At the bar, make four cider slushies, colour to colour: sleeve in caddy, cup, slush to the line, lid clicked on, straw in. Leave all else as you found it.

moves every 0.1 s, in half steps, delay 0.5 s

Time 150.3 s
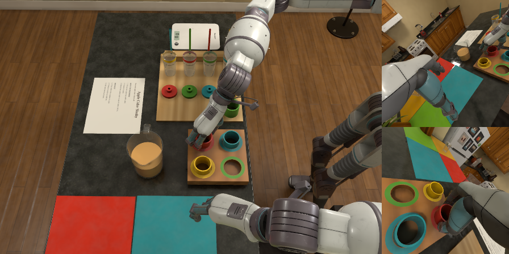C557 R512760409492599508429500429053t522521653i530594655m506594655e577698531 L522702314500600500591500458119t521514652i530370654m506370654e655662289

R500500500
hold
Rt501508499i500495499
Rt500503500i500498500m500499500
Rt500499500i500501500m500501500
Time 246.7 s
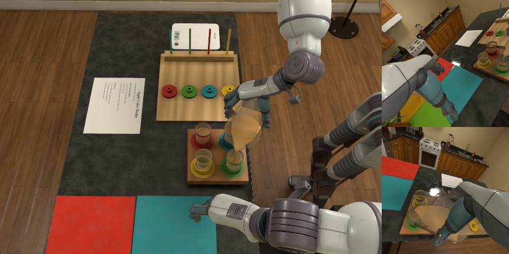C557 R544725408493598482406500534104t522489653i530615655m506613655e588627514 L522702314500600500591500458119t521514652i530370654m506370654e656662289

hold
hold
hold
hold
hold
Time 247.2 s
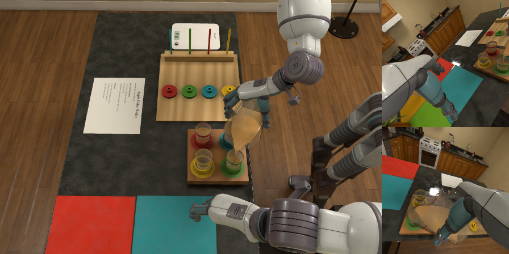C557 R544725408494598483406500534104t522489653i530615655m506613655e588627513 L522702314500600500591500458119t521514652i530370654m506370654e655662289

hold
hold
hold
hold
hold
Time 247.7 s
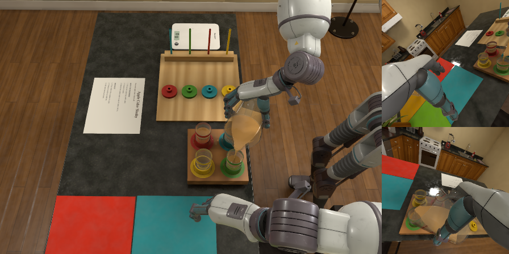C557 R544725408494598483406500534104t522489653i530615655m506613655e588627513 L522702314500600500591500458119t521514652i530370654m506370654e655662289

hold
hold
hold
hold
hold
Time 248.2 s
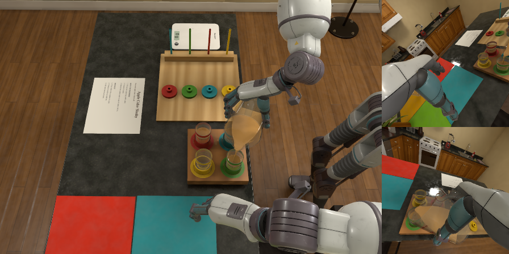C557 R544725408494598483406500534104t522489653i530615655m506613655e588627513 L522702314500600500591500458119t521514652i530370654m506370654e655662289

hold
R502498502498500500500
R502500502496500501500
R503500507491500504500
R502498509487500505500
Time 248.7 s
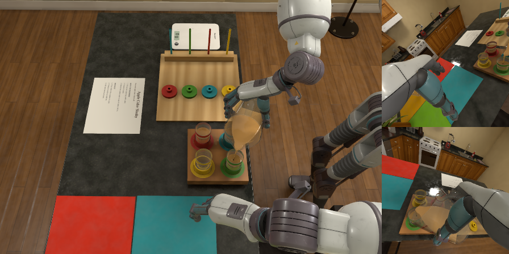C557 R544725408494598483406500534104t522489653i530615655m506613655e588627513 L522702314500600500591500458119t521514652i530370654m506370654e655662289

R504494511485500505500
R504494509487500503500
R503494507489500504500e503500523
R503494503491500502500
hold
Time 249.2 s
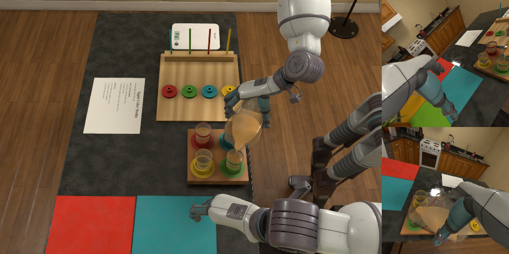C557 R544726408492597479406500534104t522489653i530615655m506613655e587628515 L522702314500600500591500458119t521514652i530370654m506370654e656662289

hold
R500498500
R496496501
R489492502
R482488500
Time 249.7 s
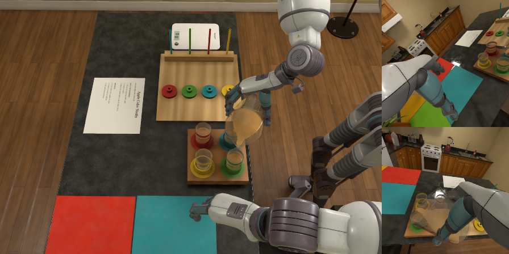C557 R544725410489594469406501534104t522489653i530615655m506613655e587629523 L522702314500600500591500458119t521514652i530370654m506370654e656662289

R471484500502500500500
R464484498e501498496
R457488498e499500496
R453492498e497504495
R451496499502500500500e494510492
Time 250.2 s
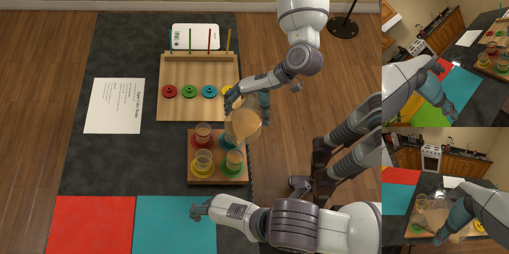C557 R543724410489594469406501534104t522489653i530615655m506613655e587629523 L522702314500600500591500458119t521514652i530370654m506370654e656662289

R451494499e495510493
R453498500t500530505m500491500e494512492
R457502500500500498500e494512492
R461508499
R467506499
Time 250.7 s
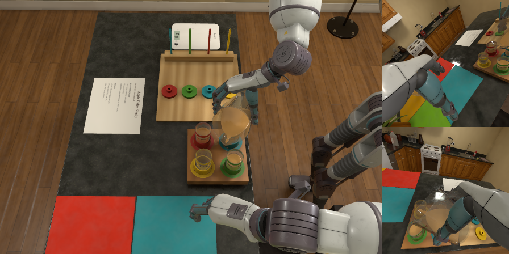C557 R533722409490595470406500534104t522489653i530615655m506613655e587630522 L522702314500600500591500458119t521514652i530370654m506370654e655662289

R476502499
R485500501
hold
R500498500
R500498500502500500500
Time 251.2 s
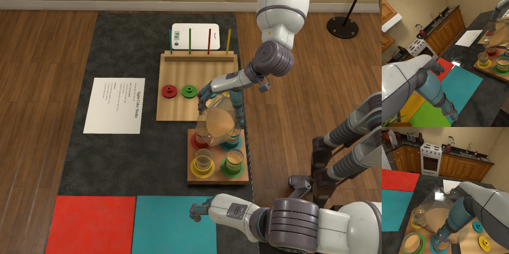C557 R521723409491595471406501534105t521489653i530615655m506613655e585633521 L522702314500600500591500458119t521514652i530370654m506370654e655662289

hold
hold
hold
hold
hold
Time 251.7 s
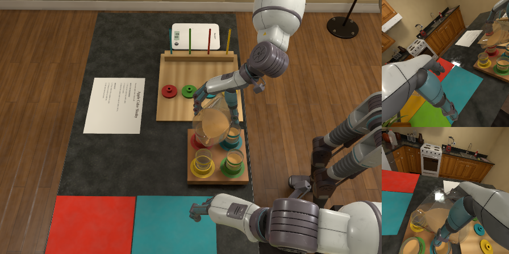C557 R519723409490595471406501534105t521489652i530615655m506613655e584635520 L522702314500600500591500458119t521514652i530370654m506370654e656662289

hold
Rt502531505
hold
hold
hold
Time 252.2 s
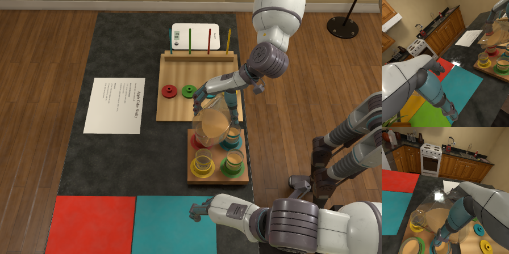C557 R518723409490595472406500534105t521489652i530615655m506613655e584635520 L522702314500600500591500458119t521514652i530370654m506370654e655662289

hold
R502498500502500500500
R502498502504500499500
R500496502505500497500
R499496504505500497500
